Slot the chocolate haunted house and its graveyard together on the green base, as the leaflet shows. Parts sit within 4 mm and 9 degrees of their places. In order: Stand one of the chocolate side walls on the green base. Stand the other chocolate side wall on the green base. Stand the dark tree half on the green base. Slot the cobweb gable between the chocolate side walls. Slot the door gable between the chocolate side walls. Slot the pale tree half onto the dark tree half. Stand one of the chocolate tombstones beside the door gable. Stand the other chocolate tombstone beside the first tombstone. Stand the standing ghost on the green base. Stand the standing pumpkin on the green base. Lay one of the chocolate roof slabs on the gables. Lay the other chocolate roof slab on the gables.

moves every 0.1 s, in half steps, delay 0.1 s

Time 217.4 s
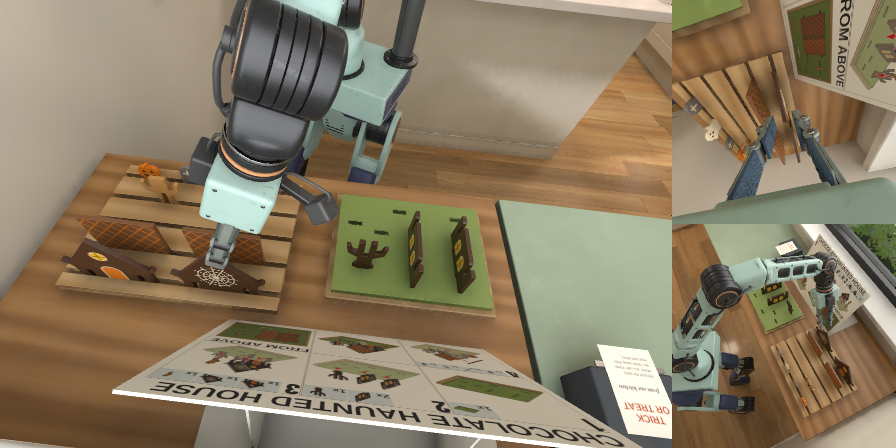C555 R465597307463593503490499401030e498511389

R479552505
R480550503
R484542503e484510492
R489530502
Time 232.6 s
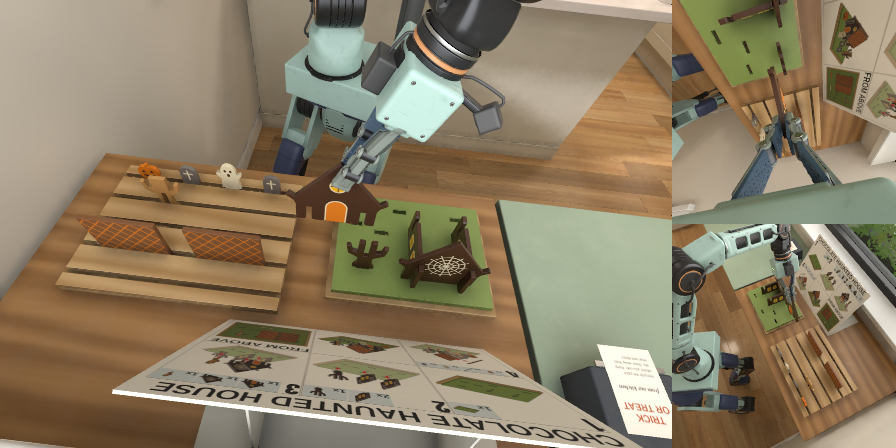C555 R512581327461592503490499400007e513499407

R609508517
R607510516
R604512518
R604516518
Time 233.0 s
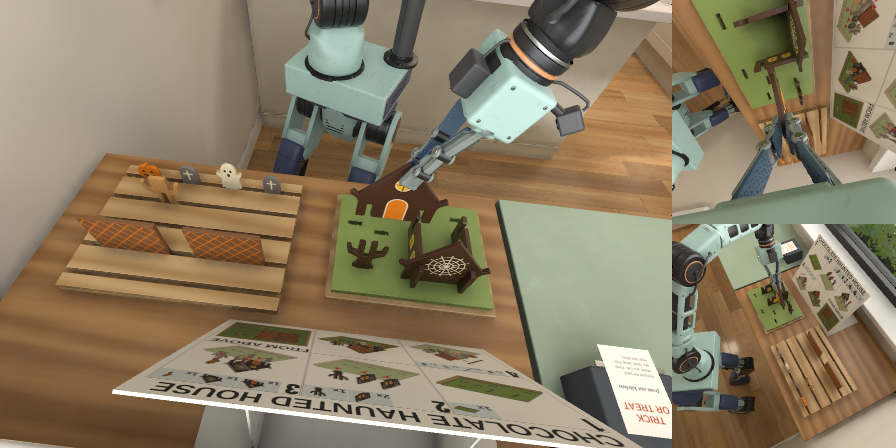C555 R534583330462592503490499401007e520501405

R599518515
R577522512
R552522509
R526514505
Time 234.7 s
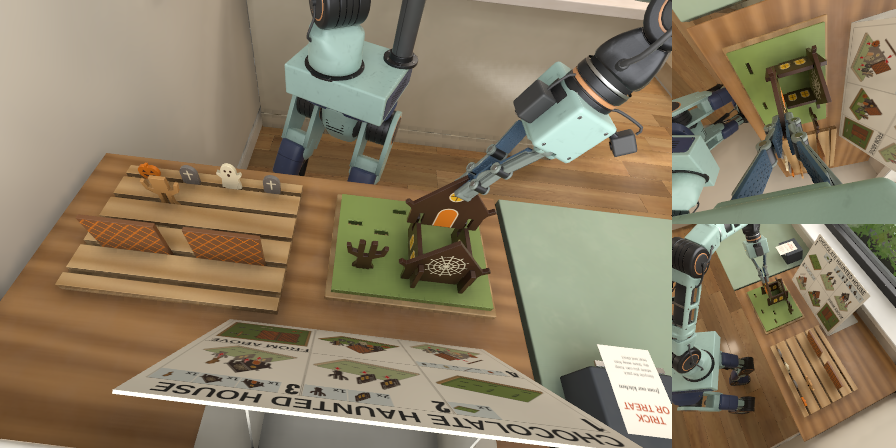C555 R555593333462593503489499401007e531507399

R500510500
R500510500
R500510500
R500512500
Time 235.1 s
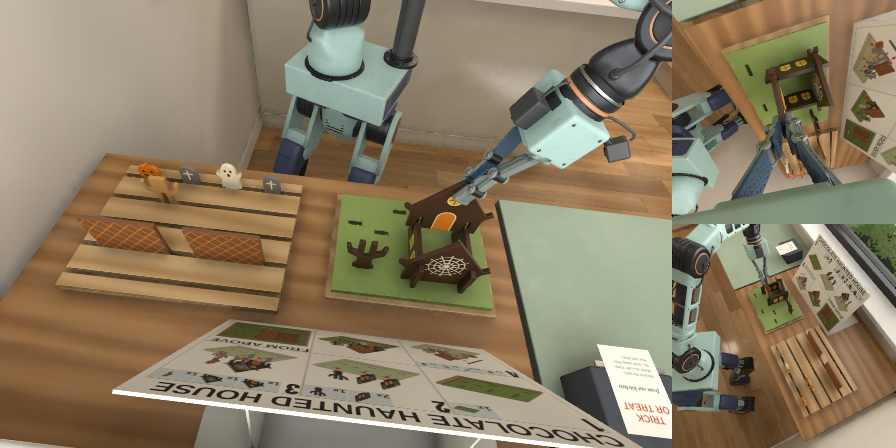C555 R555595333462593503489499401007e531508399

R500512500
R499510502
R499510502
R500510500
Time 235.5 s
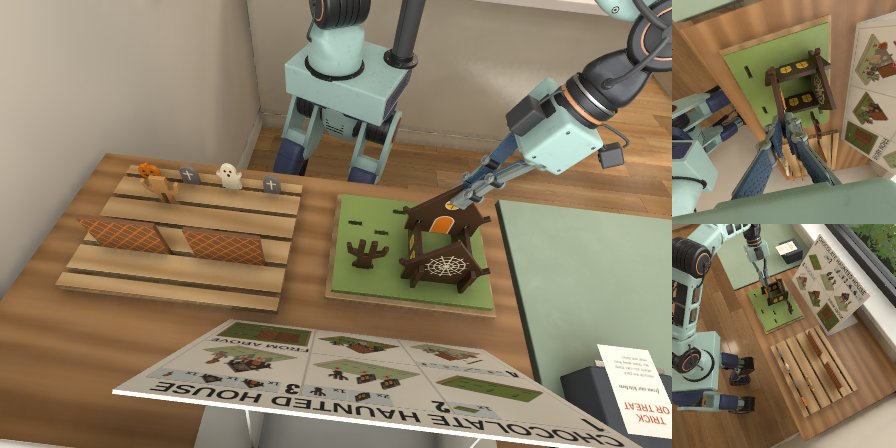C555 R555597334462593503489499401007e531508399

R501510498
R500512500
R500512500
R500510500
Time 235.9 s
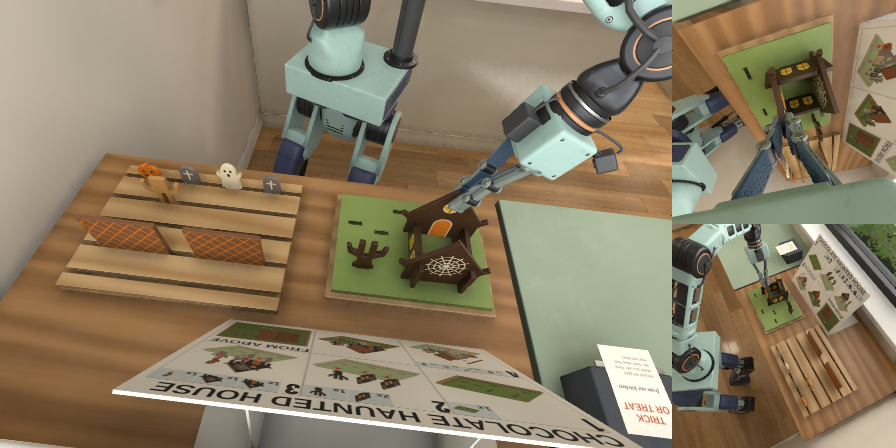C555 R555600333462593503489499401007e532509398

R500510500
R499510502
R500510500
R500510500e494502493
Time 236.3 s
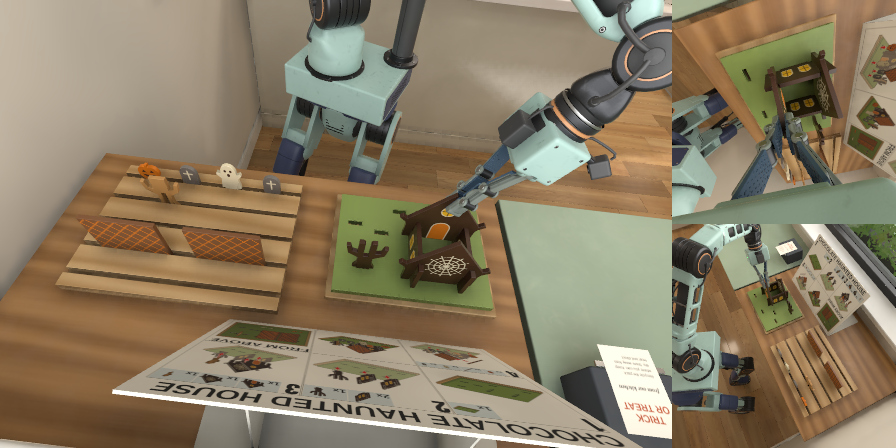C555 R555603334462593503489499401007e532509397

R500510500
R500510500
R500510500
R500508500
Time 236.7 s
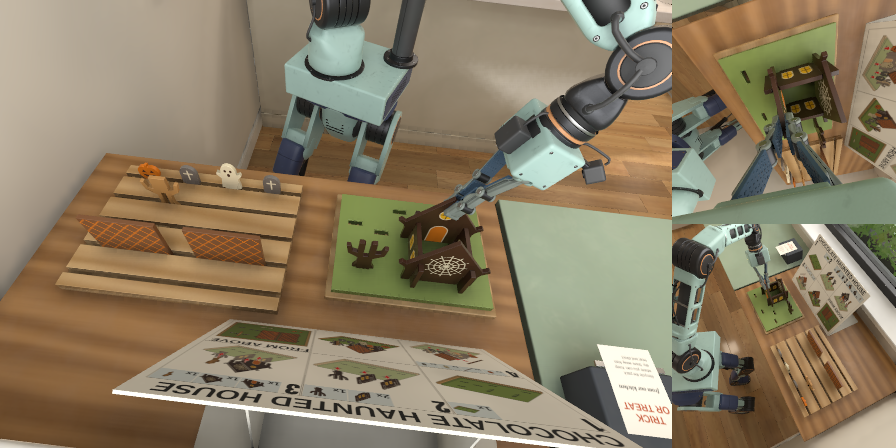C555 R555605333462593503489499401007e531510396

R500504500
hold
hold
R500500500
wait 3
R500500500500500500523
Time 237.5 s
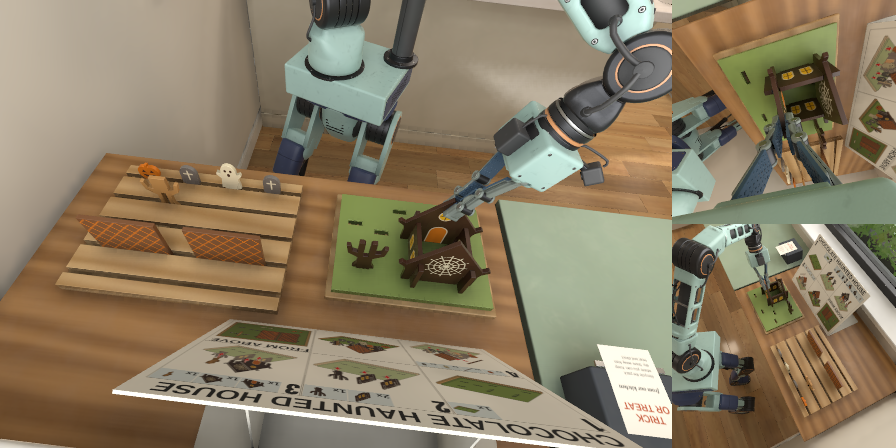C555 R555605333462593503489499401007e532510396

hold
hold
hold
hold
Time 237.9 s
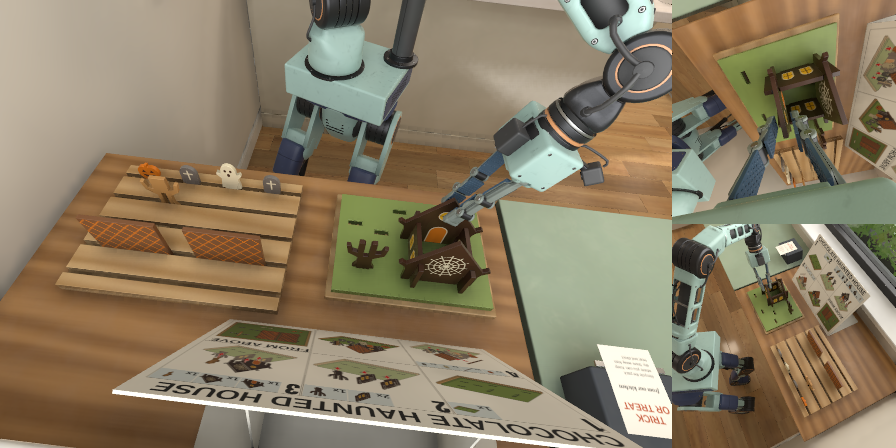C555 R555605333462593503489499401030e532510396

hold
R500492500
R500466500
R491446501
R459444506
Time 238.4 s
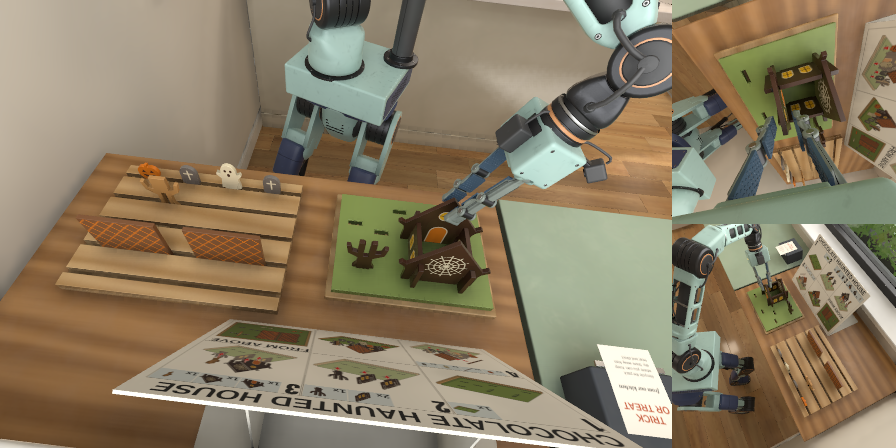C555 R555600333462593503489499401030e531508398

R426456511
R403476513501500498500
R396492517
R391498517
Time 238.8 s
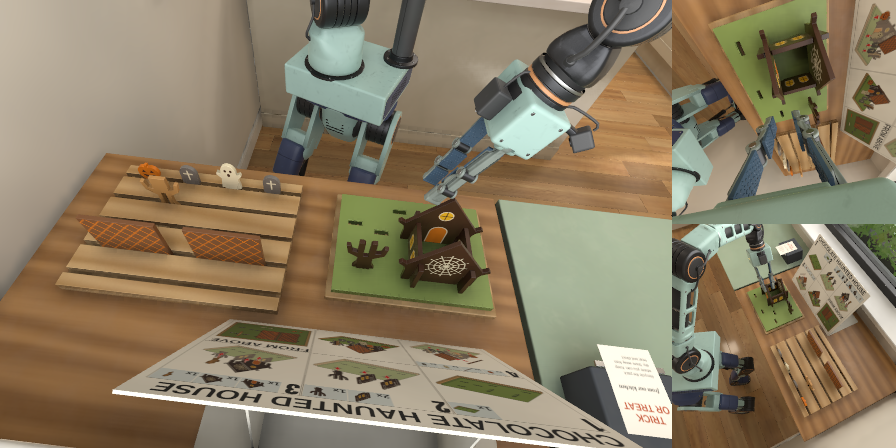C555 R541593336463593503489499401030e523501404

R394502516
R396506517500500500500
R394508516
R391508517501500498500
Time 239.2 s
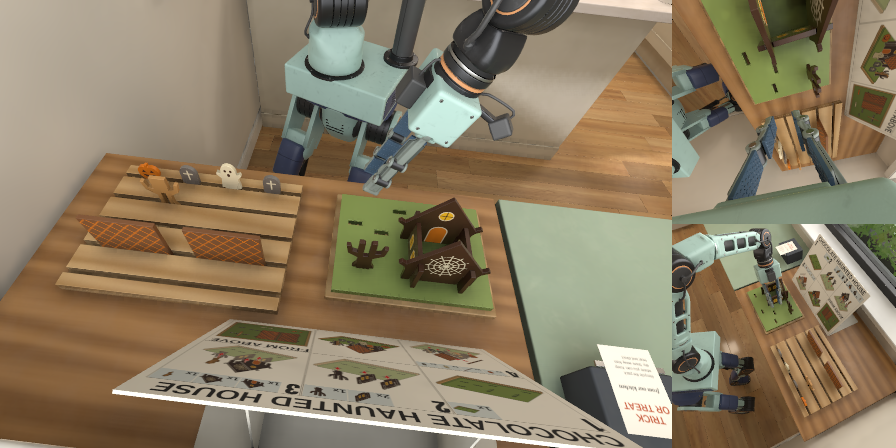C555 R517594339463593503490499401030e514495413

R394508516
R394510516
R394512516500500500500
R394512516498500499500
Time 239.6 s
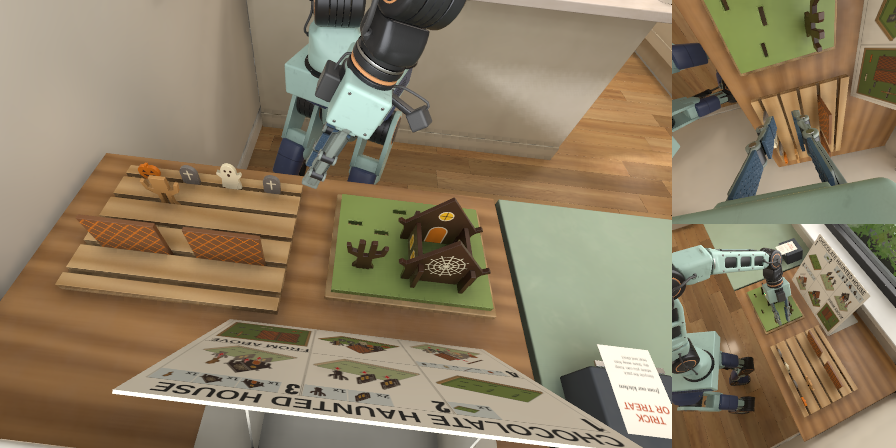C555 R490596344464593503490500401030e506492420

R394512516
R392514515500500500500
R394516514
R394518516500500500500
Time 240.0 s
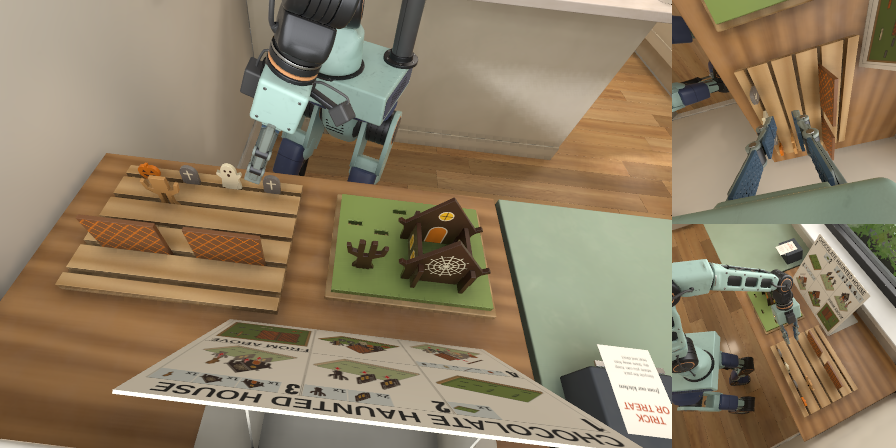C555 R469599347465594503490499401030e502491422

R396518517498500499500
R396520515
R406524512
R428526510
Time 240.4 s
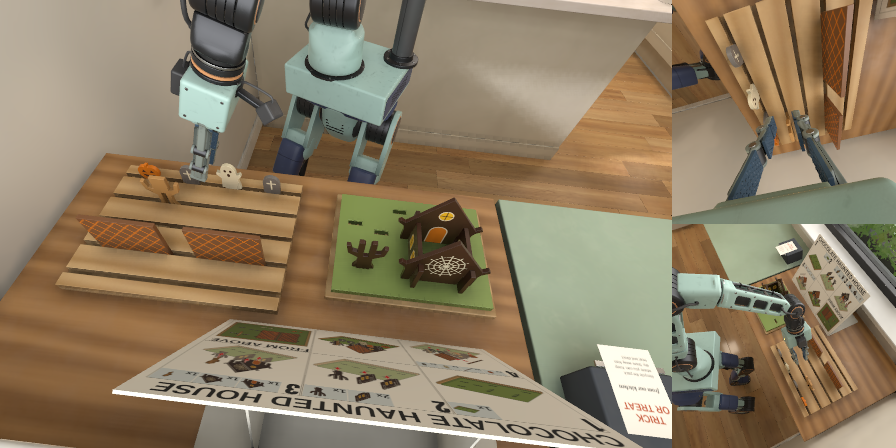C555 R446603351466594503490499401030e496493420

R455522507
R480512503
hold
R502500501
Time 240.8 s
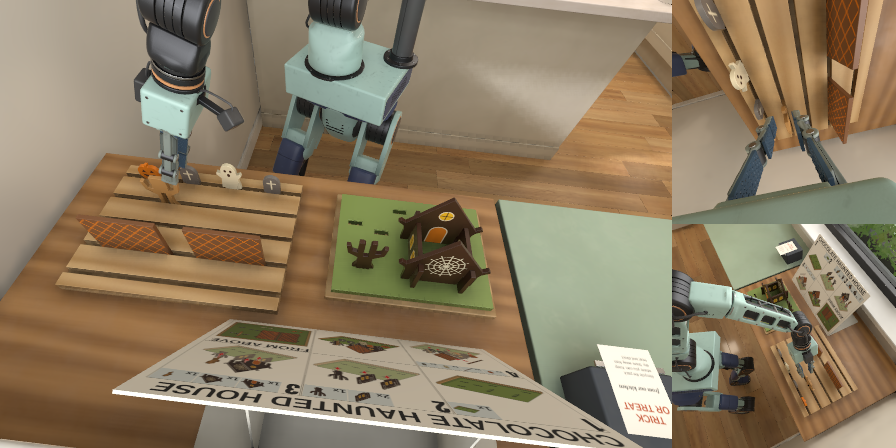C555 R435607352466594503490499401030e492494416

hold
R496512500
R482548502
R475572504
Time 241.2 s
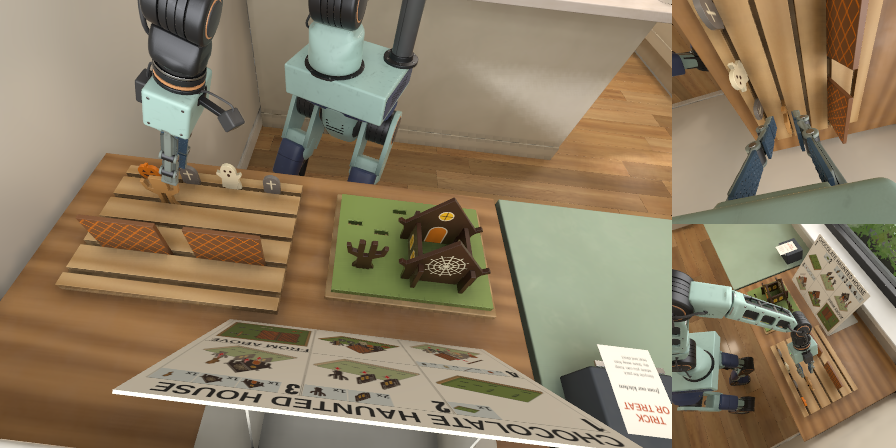C555 R434608352465594503490499401030e492495416

R480556501
R489526500
R496508500
hold
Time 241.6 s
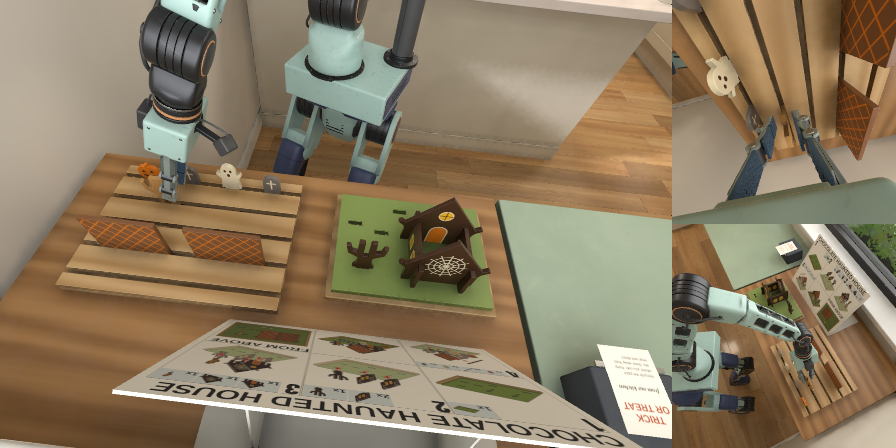C555 R430620353466594503490499401030e488498409

hold
R502500501500500500470
hold
hold
hold
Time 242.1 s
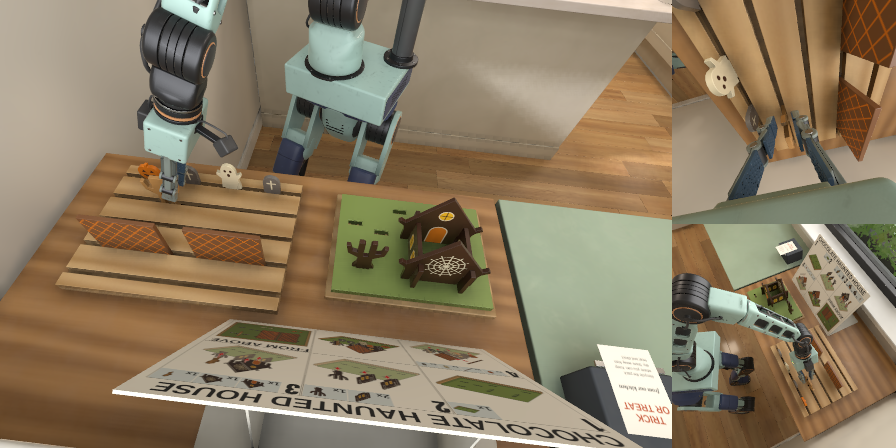C555 R430620353466594503490499401018e488499409

hold
hold
hold
hold
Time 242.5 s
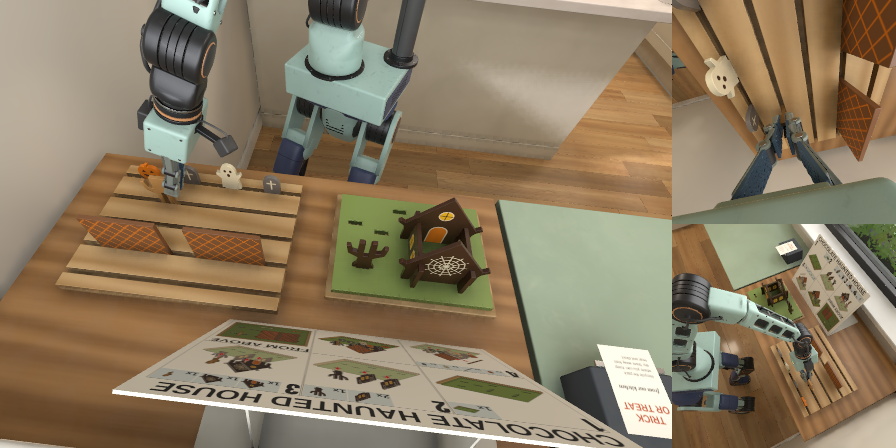C555 R430620353466594503490499401007e488499409

R500474500
R503450497500498500500
R524446492501484498500
R546456485500470500500
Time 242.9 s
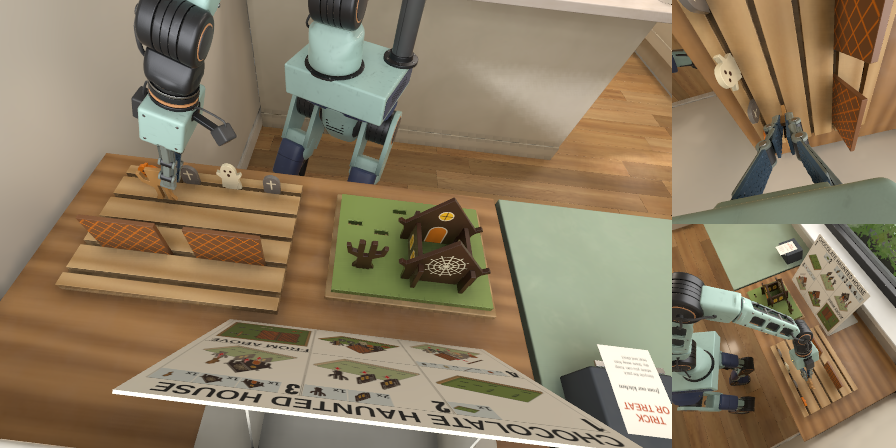C555 R432612352466594501495499400007e490496414

R565464481500464500500
R576468479500462500500
R579472476502462501500
R579476476501464498500
